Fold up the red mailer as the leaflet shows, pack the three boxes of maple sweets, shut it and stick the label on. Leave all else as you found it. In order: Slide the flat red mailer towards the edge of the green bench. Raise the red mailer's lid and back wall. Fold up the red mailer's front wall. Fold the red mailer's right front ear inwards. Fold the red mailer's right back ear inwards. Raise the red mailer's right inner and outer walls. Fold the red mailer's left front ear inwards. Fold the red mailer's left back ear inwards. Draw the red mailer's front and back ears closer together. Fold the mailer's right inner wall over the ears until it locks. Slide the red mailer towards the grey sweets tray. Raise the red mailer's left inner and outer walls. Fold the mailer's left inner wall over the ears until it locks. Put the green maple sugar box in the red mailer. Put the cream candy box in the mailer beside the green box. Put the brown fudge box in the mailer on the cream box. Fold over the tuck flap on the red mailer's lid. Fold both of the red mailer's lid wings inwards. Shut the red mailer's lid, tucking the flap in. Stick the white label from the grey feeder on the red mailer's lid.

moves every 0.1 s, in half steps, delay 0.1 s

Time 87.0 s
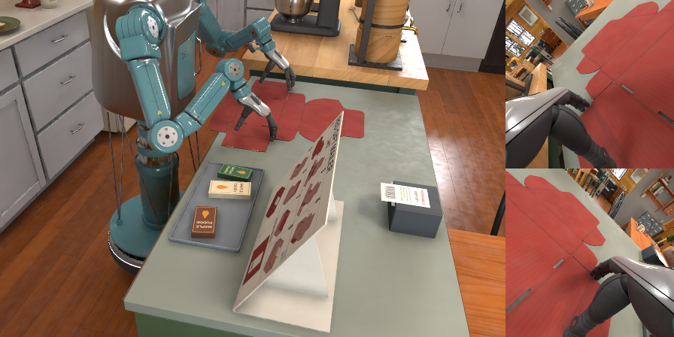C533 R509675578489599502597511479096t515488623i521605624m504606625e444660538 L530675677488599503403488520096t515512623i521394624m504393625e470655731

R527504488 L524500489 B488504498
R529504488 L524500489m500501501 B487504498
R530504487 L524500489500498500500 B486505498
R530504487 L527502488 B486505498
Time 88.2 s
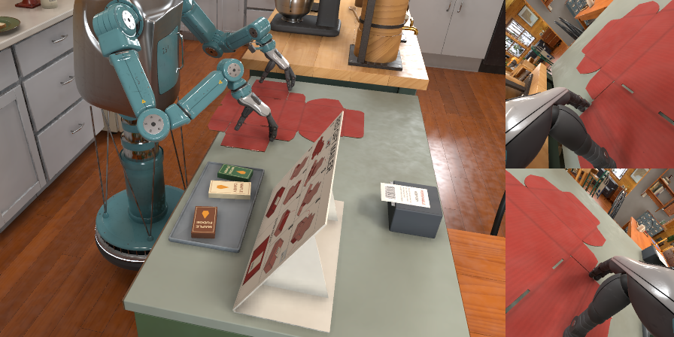C533 R509675578489599502597512479096t515488623i521600625m504607625e435656547 L530675676489599503403488521096t515512623i521394624m504393625e467655728

R532504485 L528502486 B486506498
R530504487 L527502488 B486505498
R529504488501498503500m500501500 L524502489 B487504498
R527504488 L522502490 B488504498
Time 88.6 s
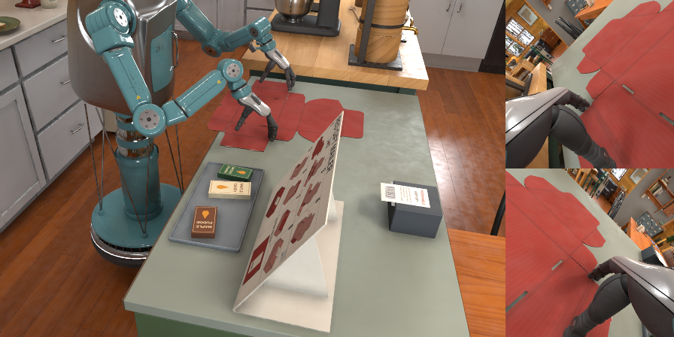C533 R509675578489599502597511479096t515488623i521597626m503606625e432654551 L530675677488599503403488520096t515512623i521394624m504394625e465654728

R524504489i500497500m501501500 L522502490 B488504498
R522504490i500498500 L521502492 B489504498
R522504490 L519502491m501501501 B490504499
R519504491 L517502492500498500500m501501501 B492503499
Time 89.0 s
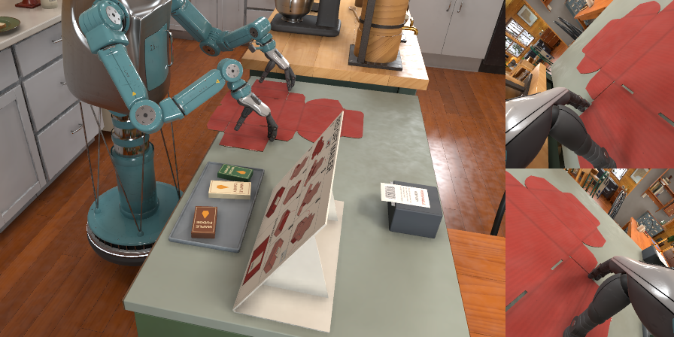C533 R509675578489599502597511479096t515488623i521597626m504607625e429652553 L530675676488599503403488521096t515512623i521394624m504393625e464653727

R516504494 L513502495 B493503499
R514504493 L511502494 B494502499
R513504495i499498501 L510502496 B495502499
R510504496 L508502497 B496501500
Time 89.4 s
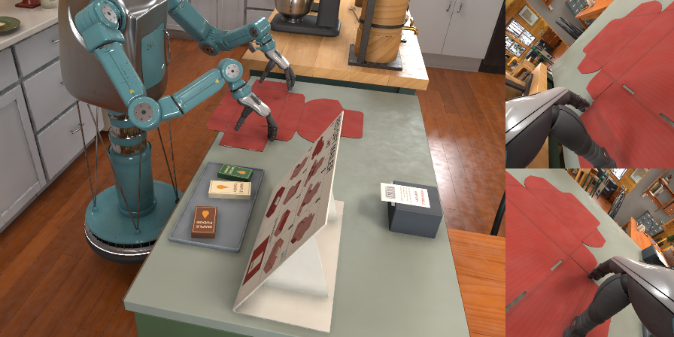C533 R509675578489599502597511479096t515488623i521596626m504607625e428651556 L530675676488599503403488520096t515512623i521394624m504394626e463652726

Ri499499500 L503502497
R503504497
Ri500501499
hold
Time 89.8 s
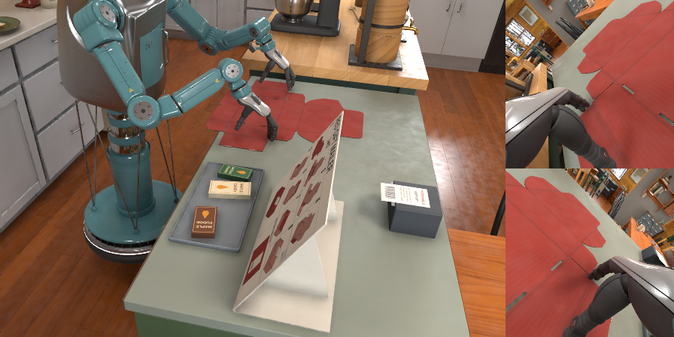C533 R509675578489599502597511479096t515488623i520595627m504607625e428651556 L530675676488599503403488520096t515512623i521394624m504394626e463652726

Ri500501500 Lm500500499
Ri500501500
hold
Ri501500500m499500500
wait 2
R506472492502502501500t500504501i500497500m500495500 L504472502
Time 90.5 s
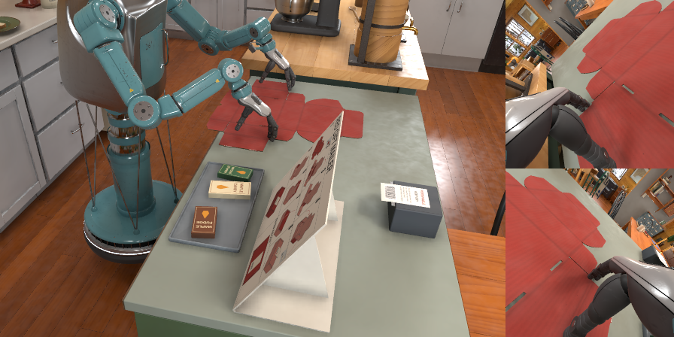C533 R509675578489599502597511479096t515488623i521595626m504607625e428651556 L530675676488599503403488520096t515512623i521394624m504394625e463652726

R516446483506504501500t500510501i500493499m500490500 L504446502500504500500m500500501
R532444477522518500500t500513501i500492499m500488500 L485444485500524496500
R541464476539532501500t500513500i500500499m500488500 L461466464499544493500
R545480476547540503500t500505500i500501500m500499500 L446484453499556491500
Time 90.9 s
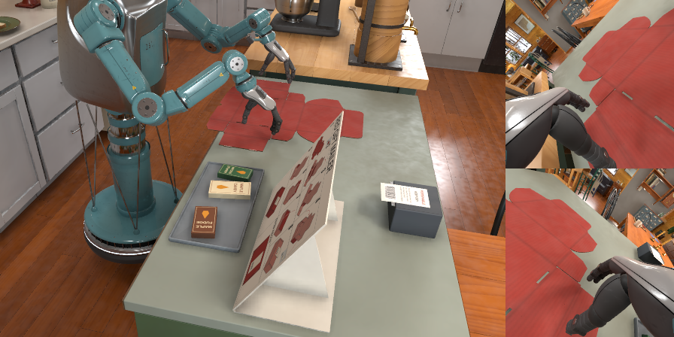C533 R514666575489598514595515472077t515499624i521588626m504596625e432647556 L528666674491599504406490531096t515512623i521394624m504394626e465649726

R545486476549540501500t500511501i500492500m500496500 L441494449499560491500
R545490476549542501500t500503500i500498500 L439498448499560493500
R544490478549542501500i500499500m500495500 L439500448499560493500
R542492479549542501500t500501500i500500499m500499500 L439500448499560493500
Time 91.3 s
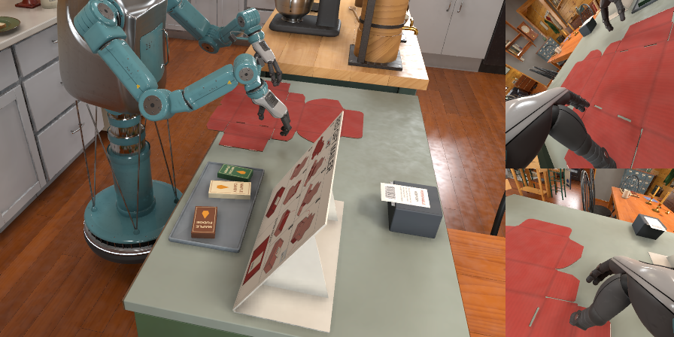C533 R523663571498586551583530453065t515508625i521585626m504591625e437645559 L516665664499600506427495568096t515512623i521394624m504394626e463651729

R542492479549542501500t500515499i500490499m500495499 L439500448498560490500
R541492480549540501500t500499500i500501500m500497500 L439498448498560490500
R543492481547540503500t500496500m500498500 L441498449499560493500
R542494483547542503500 L441498449499560493500
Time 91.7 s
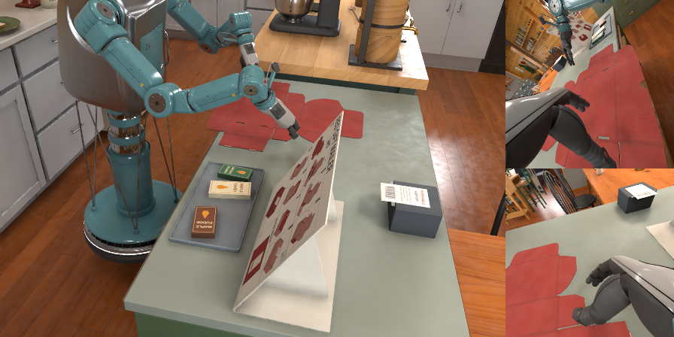C533 R533660568516562577567550445057t515512625i521583625m504587625e441643562 L503664653509600503464500593096t515512623i521394624m504394626e462651729

R542492483549542501500e510490502 L441500449499560493500
R539494484549542501500e506492496 L439502448497560492500
R539496484547542503500e506494502 L439510450499556493500
R539512495545538502500 L444526457500540496500
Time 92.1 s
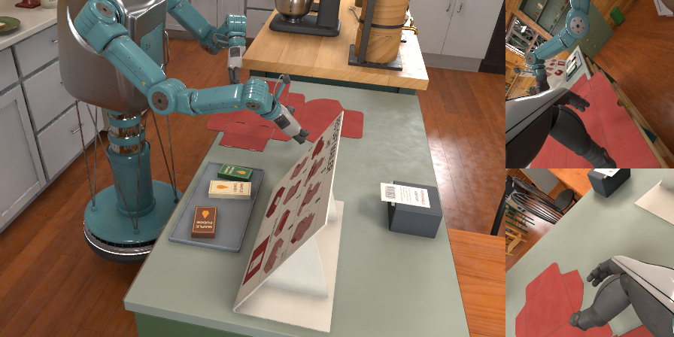C533 R543658565540533585549571449065t515507625i521587626m504587625e444640563 L490665642515599497507502600096t515512623i521394624m504394626e464651725

R535530504539534501500 L454540465499522497500
R523548516523520501500 L467548475499510497500
R512552523 L477544484
R504536517500502500500 L486536492
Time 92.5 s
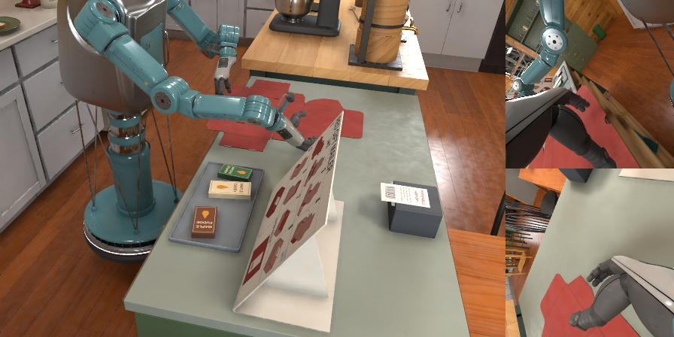C533 R550664566556514582540582459065t515507625i521587626m504587625e445641567 L481673635517598495522502597096t515512623i521394624m504394626e461654722

L494530498
R500504500 L500522500
R500504500 L502518501
L502520501
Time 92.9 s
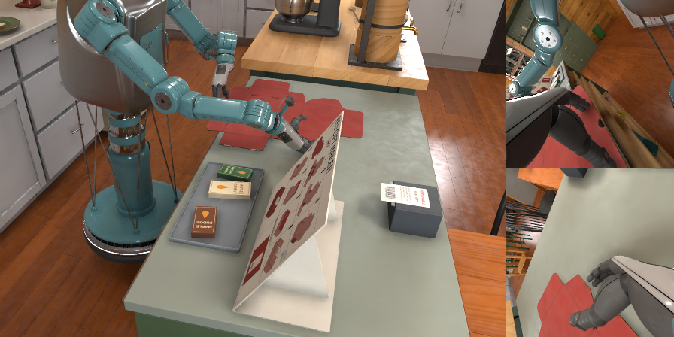C533 R550666567557514581540582458065t515507625i521587626m504586625e445642568 L480678634517598494522502597096t515513623i521394624m504394626e458656722

Rm500502500 L502520501
hold
hold
hold
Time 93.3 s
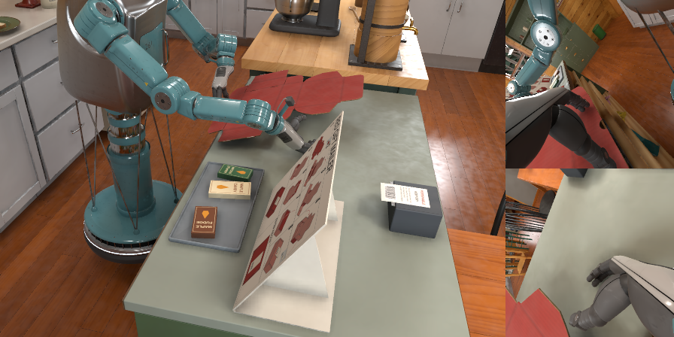C533 R550666567557514581540582458065t515506625i521587626m504586625e445642568 L480680634517598493523503597096t515513623i521394624m504394625e457657723

Rm499502500
Rm499503500
hold
hold
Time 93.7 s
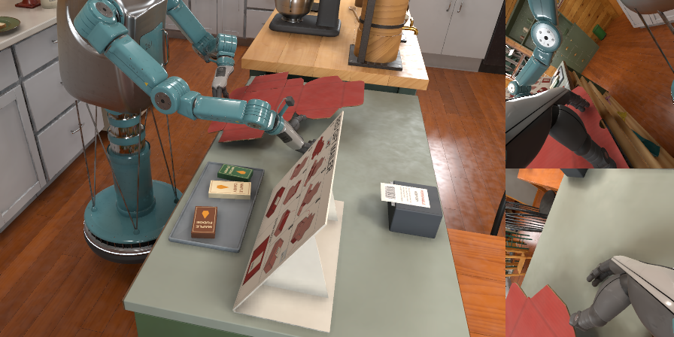C533 R550666568557514581540582458065t515506625i521587626m504587626e445642568 L480680634517598492523503597096t515513623i521394624m504394625e457657723

R504504521
R510504543
R512504557 Lm500499500
R512504557
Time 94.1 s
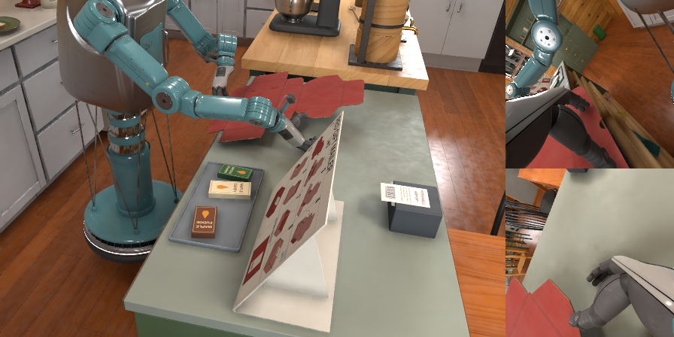C533 R552666574557515581540581458066t515506625i521587626m504588625e446643572 L480680634517598492523503597096t515513623i521394624m504394625e457657723

R512504557m499500500
R510504552
R507504534 L502500501
R503504514 L502494501
